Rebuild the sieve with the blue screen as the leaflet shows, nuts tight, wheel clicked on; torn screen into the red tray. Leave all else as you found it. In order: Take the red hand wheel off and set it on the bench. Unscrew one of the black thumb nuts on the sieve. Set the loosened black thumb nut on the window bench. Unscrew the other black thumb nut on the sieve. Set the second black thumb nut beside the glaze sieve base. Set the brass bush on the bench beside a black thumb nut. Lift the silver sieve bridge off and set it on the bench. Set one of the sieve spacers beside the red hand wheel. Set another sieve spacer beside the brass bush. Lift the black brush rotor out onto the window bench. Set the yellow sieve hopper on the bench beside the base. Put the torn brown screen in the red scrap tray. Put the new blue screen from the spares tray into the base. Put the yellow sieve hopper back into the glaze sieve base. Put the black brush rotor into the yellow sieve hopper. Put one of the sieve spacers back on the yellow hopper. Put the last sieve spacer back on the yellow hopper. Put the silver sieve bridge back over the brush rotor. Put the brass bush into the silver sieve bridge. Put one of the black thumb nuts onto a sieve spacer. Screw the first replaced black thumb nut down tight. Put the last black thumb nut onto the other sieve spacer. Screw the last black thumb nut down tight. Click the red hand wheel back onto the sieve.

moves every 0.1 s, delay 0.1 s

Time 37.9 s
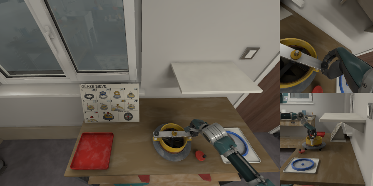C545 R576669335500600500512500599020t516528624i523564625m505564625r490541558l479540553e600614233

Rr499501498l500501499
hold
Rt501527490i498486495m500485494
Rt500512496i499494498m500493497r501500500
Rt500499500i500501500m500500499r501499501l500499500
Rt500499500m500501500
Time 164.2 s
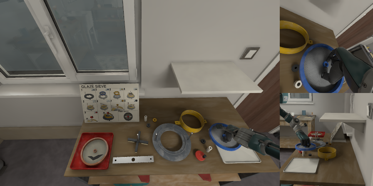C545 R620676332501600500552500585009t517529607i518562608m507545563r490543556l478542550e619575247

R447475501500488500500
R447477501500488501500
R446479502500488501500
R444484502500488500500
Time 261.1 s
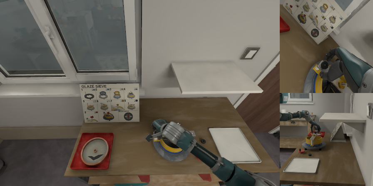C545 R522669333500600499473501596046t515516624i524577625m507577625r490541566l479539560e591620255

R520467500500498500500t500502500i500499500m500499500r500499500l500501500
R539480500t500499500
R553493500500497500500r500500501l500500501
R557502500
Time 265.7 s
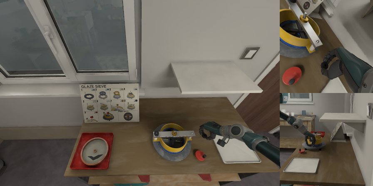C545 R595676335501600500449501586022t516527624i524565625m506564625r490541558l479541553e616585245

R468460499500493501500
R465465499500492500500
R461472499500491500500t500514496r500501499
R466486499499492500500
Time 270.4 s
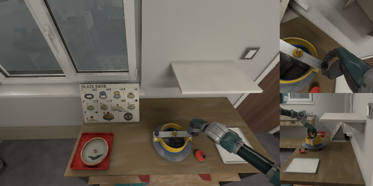C545 R576668335500600500507500600022t514527624i524564625m506565625r490543556l478541551e612597240

Rt502513497m500493497e498505496
Rt501506499i499497499m500497499
Rt499500500i500501500m500501500
R499499499t500499500
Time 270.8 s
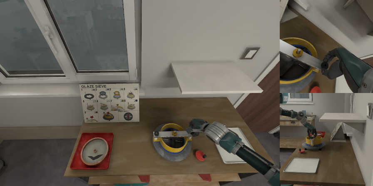C545 R576668335500600499507501600025t514526624i524566625m507566625r490543556l478541551e611598240

Rt500498500i500501500m500501500
R499499499t500498500i500502500m500502500
Rt500497500i500503500m500503500
Rt501491500i500510500m500510500r500500503l501498502
Rt501492500r500500504l501498505
Ri500507500r500499503l500499504
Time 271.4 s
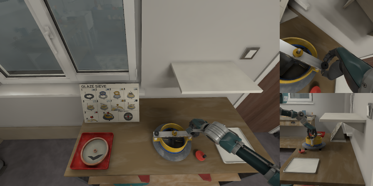C545 R576668335500600499507501600038t514520624i524573625m507573625r490543558l479540552e611598240

Rr500498506l500499503
hold
R499500499r500500503l500500502
Rr500500502l500500502
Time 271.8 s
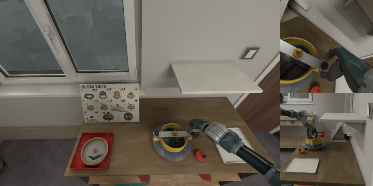C545 R576668335500600499507501600045t515517624i524577625m507577625r490541564l478539556e611598240

hold
Rl501500502
R499499502r500499501
R501499509l501500502
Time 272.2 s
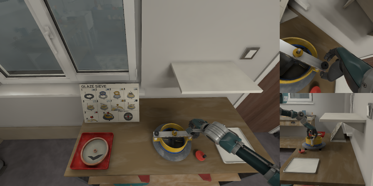C545 R576668335500600499507501600046t515516624i524577625m507577625r490541566l479539559e611598240

R497499514l500500501
R489499514
R486499515
R491499519t503506500
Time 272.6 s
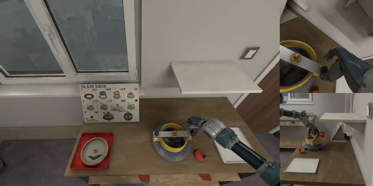C545 R573668340500600499507501600052t513510624i524577625m507577625r490540566l479539560e609601243

R502499520501500500500t502509500
R513499517t499511500
R521499508t497511499
R523500496t494507499
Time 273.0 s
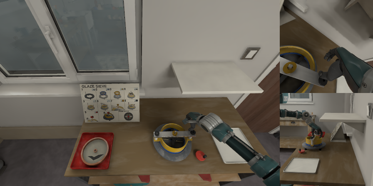C545 R577668347500600500507500600042t518520624i524577625m507577625r490540566l479539560e607604247

R516500485t496502500
R505499478t498497500
R494499479t500495501
R485500483t501491501
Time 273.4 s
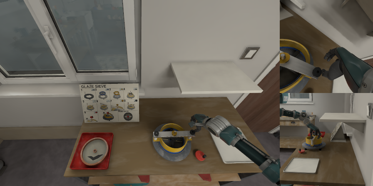C545 R580668342500600500507500600039t513524624i524577625m507577625r490540566l479539560e610600244

R479500492t503492501
R476500502t506493501
R480500512t508498500
R490500520t508503500
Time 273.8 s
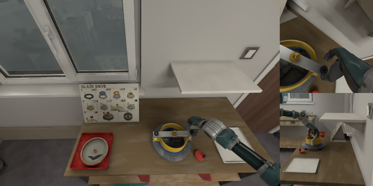C545 R573668340500600500507500600053t511510624i524577625m507577625r490540566l479539560e609601243

R502499521t506507500
R513499517t502509500
R519499508t499510500
R522499497t494508499
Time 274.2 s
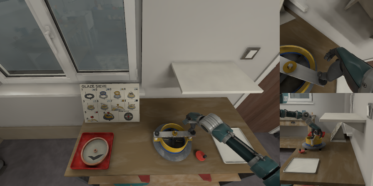C545 R576668347499600500507500600045t524517624i524577625m507577625r490540566l479539560e607604247

R518500486t491504500
R509501478t490498500
R496501477t492493501
R485501481t496489501
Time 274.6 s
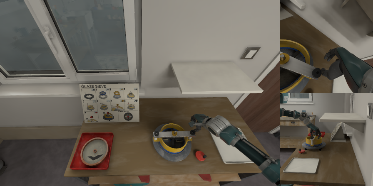C545 R581668342500600500508500600035t514527623i524577625m507577625r490540566l479539560e610600244

R478500491t500489501
R476500502t504490501
R480500513t507495501
R489500520t508501501
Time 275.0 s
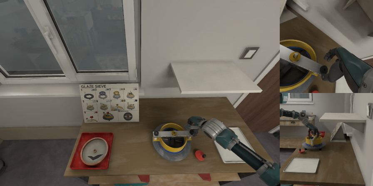C545 R574669340500600500507500600053t508510624i524577625m507577625r490540566l479539560e609602243

R502499521t507506501
R514499518t504510500
R520499508t499513500
R522499497t494511499
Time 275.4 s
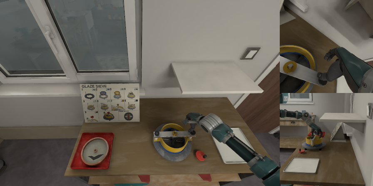C545 R575669347499600500507500600051t524511625i524577625m507577625r490540566l479539560e607605247

R519500486
R509500478t489499500
R501501479t492494500
R496501487t495490501
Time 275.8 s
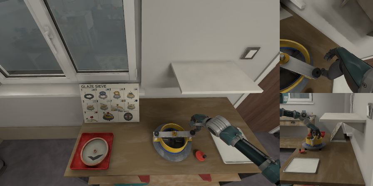C545 R580669341500600500507500600037t513525623i524577625m507577625r490540566l479539560e610600242

Rt499491501
Rt502495501
Rt503497501
Rt504498500
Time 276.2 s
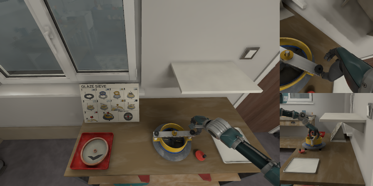C545 R580669341500600500507500600046t512516624i524577625m507577625r490540566l479539560e610600242

Rt504499500
Rt505500500
hold
hold
Rt505500500
hold
Rt506500501
R498499499
Rt506500501
hold
Rt506500500
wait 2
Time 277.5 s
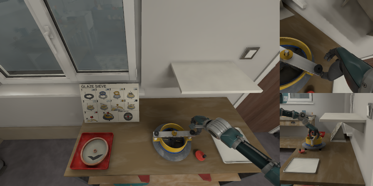C545 R580669340500600500507500600046t514516625i524577625m507577625r490540566l479539560e610599242

hold
Rt506501500
hold
R496499498
R490500495e500499500
R482500493
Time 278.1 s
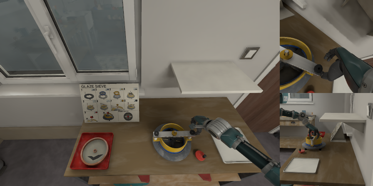C545 R580669340500600500507500600046t514516625i524577625m507577625r490540566l479539560e610599242

R477499498t507501499
R477500507
R485499517t506505499
R496500521t502505500
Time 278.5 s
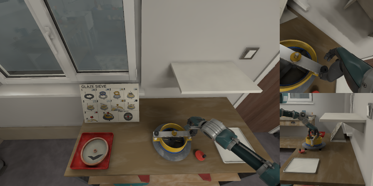C545 R573669340500600500507500600049t519514624i524577625m507577625r490540566l479539560e608603244

R508499517t497502500
R516499511t494500500
R519498501t494499500
R519500491t494497501
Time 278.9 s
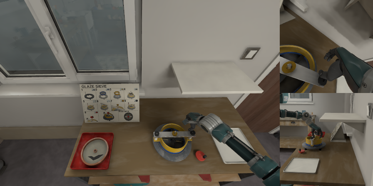C545 R575669347500600500507500600043t520519624i524577625m507577625r490540566l479539560e606605247

R513501481t494496501
R503501476t494493501
R491501478t497490501
R481501484t500490501
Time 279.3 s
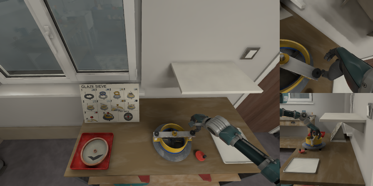C545 R580669341500600500507500600043t512519624i524577625m507577625r490540566l479539560e610599242

R477500496t502494500
R479500506t503498500
R487499516t503501500
R497499520t504505500
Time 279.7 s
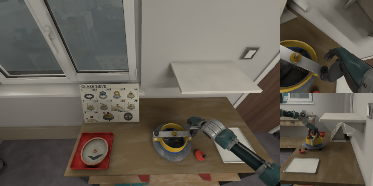C545 R573669341500600500507500600053t513509624i524577625m507577625r490540566l479539560e607605245

R508499519t503508500
R517499513t500511500
R522499503t496511499
R523499492t491509499
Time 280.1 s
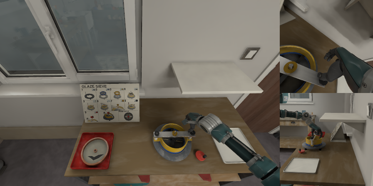C545 R575669347499600500507500600050t523512625i524577625m507577625r490540566l479539560e606605248

R515501481t491502499
R504501476t493497500
R491500478t497495501
R482500485t499494501
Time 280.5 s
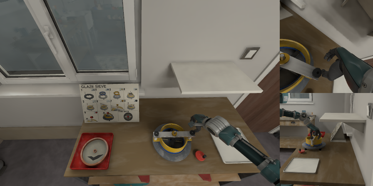C545 R580669341500600500507500600039t511523623i524577625m507577625r490540566l479539560e610600242

R478500496t503493501
R478500506t507495501
R484499516t510498501
R493499522t511505501
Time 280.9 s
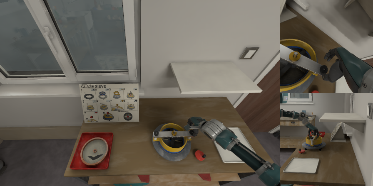C545 R574670340500600500507500600052t506511624i524577625m507577625r490540566l479539560e608603243

R506499521t508510501
R516499515t503513500
R522499503t499510500
R523499492t495506499
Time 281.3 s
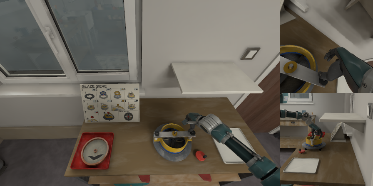C545 R575670347500600500507500600047t522515625i524577625m507577625r490540566l479539560e606606247

R514500481t494502500
R504500476t493496500
R491501478t495491501
R482501483t499488501e502498494
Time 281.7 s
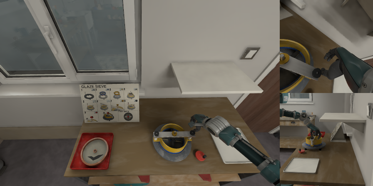C545 R581669342500600500507500600034t514528623i524577625m507577625r490540566l479539560e609601243

R483500486t502487501e502498495
R488500486t507489501
R495499489t507495501
Rt502501500
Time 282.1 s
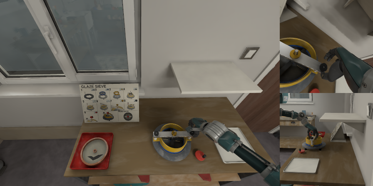C545 R576669336500600500507500600049t514513624i524577625m507577625r490540566l479539560e611599240

R500500497
R500500497t500504500
Rt500502500
hold
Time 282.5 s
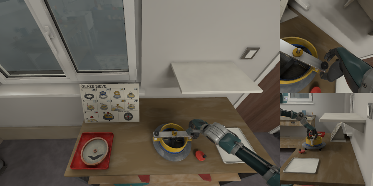C545 R576669335500600500507500600047t515515624i524577625m507577625r490540566l479539560e611599239

hold
R499499506
R499498512
R492498515
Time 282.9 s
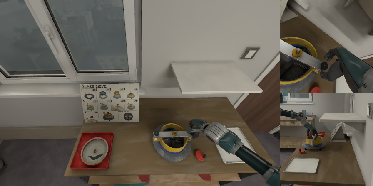C545 R576669337500600500507500600046t515516624i524577625m507577625r490540566l479539560e610600241

R486499514
R488499517
R496498520t501507500
R508499519t500508500
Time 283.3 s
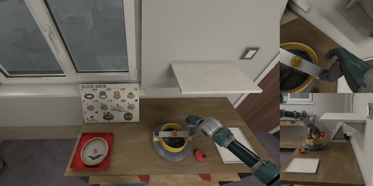C545 R572669344500600500507500600052t517511625i524577625m507577625r490540566l479539560e607605246

R518499513t497510499
R522500501
R523499491t490507499
R515500481t489502500
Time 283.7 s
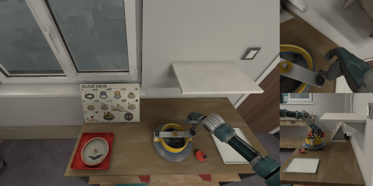C545 R580669346500600500508500600038t517524623i524577625m507577625r490540566l479539560e609602246

R502500477t493496500
R489499480t497495501
R483499485t500495501
R485500488t503495501
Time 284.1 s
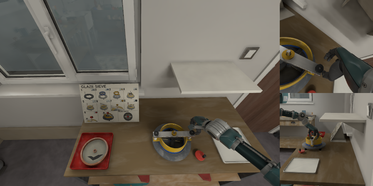C545 R578669339500600500507500600042t509520624i524577625m507577625r490540566l479539560e610600242

R491499488t506496501
R498499490t505498500
Rt503500500
R500500496
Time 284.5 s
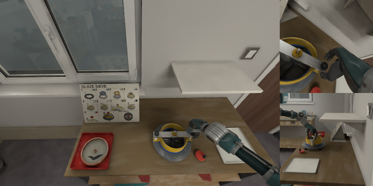C545 R576669335500600500507500600047t515515625i524577625m507577625r490540566l479539560e611599239

hold
hold
hold
R498500499500484500500t500501500
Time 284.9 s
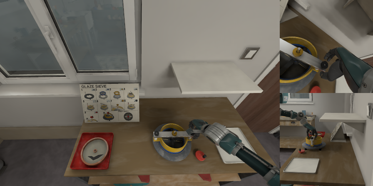C545 R576669335500600500507500600046t515516625i524577625m507577625r490540566l479539560e611599239

R498500498499468500500t500506499i500497500m500498500r500500499l500500499
R501499499500461500500t500504500m500497500r499500500l501500500
R501498499500465500500t500505500r500500499
R501498499500469500500t500500501m500499500r500500501l500500501
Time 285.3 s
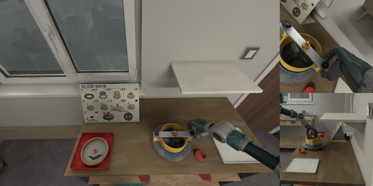C545 R575670334500600499467501595040t515520624i524574625m507575625r490540566l479539559e615590243

R500498499500470500500t500499500m500499500
R499499499500469501500
R498499499500466501500
R498498499501464501500
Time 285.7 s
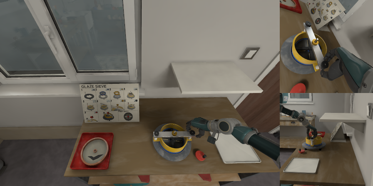C545 R576670334501600499431501573039t515520624i524574625m507574625r490540567l478539560e616586248

R498498499501458501500
R498499499500453500500
R498499499500463500500
R498499499500481500500
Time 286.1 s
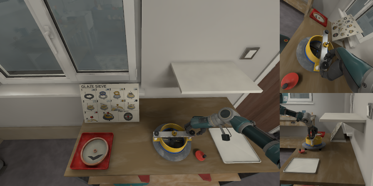C545 R575669334500600500402500519039t515519624i524574625m507574625r490540567l478539560e610595257

hold
hold
hold
hold
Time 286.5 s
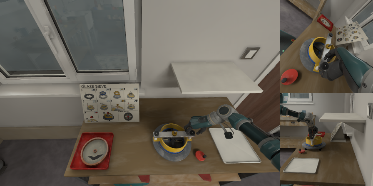C545 R576669334500600500401500514039t515519624i524574625m507574625r490540567l478539560e609595258

hold
R499500500t500504500i500496500m500496500
R500500500t500505500i500495500
Rt500505500i500495500m500496500
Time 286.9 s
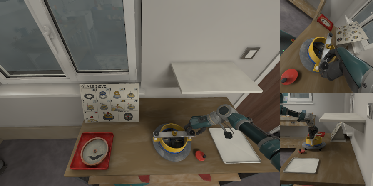C545 R576669334500600500401500514036t515521624i524572625m507572625r490540567l478539560e609595258

Rt500504500i500495500m500496500
Rt500504500i500495500m500496500
Rt500504500i500495500m500496500
Rt500504500i499500500m500501500
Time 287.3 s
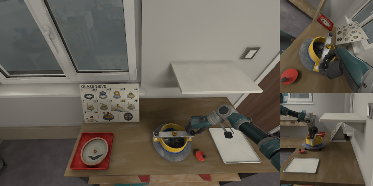C545 R576669335500600500401500514026t515526624i524567626m507567625r490540567l478539560e609595258

R499500499500502500500t500505499i499497499m500498499r500500499l501500499
R499500499500512500500t501515496i499492498m499493498r500500497l501500498e505494494
R499500499500523500500t502524492i499487496m499488496l501500497
R499500499500530500500t503526491i498487496m499488496r500500497
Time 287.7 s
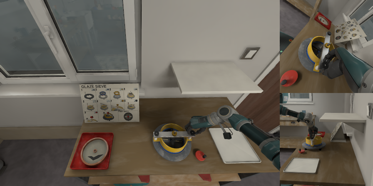C545 R576670334500600500404500529022t514528624i524565625m506566625r490540564l479539558e611593255

R499500499500532499500t504526491i498486496m500486495r500500497l501500497
R499499500501532499500t505523492i498488496m500487495r500500497
R500500501501532499500t508526491m499485495r500500497l500500498
R502500501501532500500t510526491m498485494r500500497l500500498
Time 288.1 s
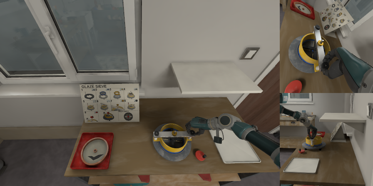C545 R575670335500600500422500563021t510529624i524562625m507567625r490540561l479539555e614589250

R502500501500531500500l500500498
R501500501500524500500t511526491r500501497l500501498e503496493
R500500500500517499500e500504492
R500499500501512499500
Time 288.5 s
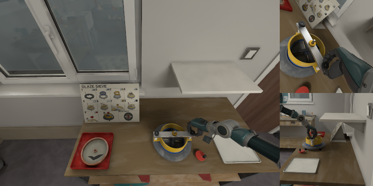C545 R575670335499600499451500587019t510530624i525562624m505566625r490540558l479540553e617585246

R501499500501511499500t513526491r499501499l500501499e498509492
R501500500500511499500
R501500500500512499500
R501500501500512499500t514526490i496489497r500501499l500501499
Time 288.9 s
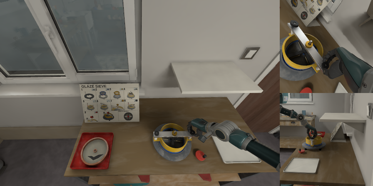C545 R575669335500600500464500593019t510530624i525562624m505566625r490541557l478541552e616588244

R501500500500512500500
R499499499500500500500t516526490r500502499
hold
hold
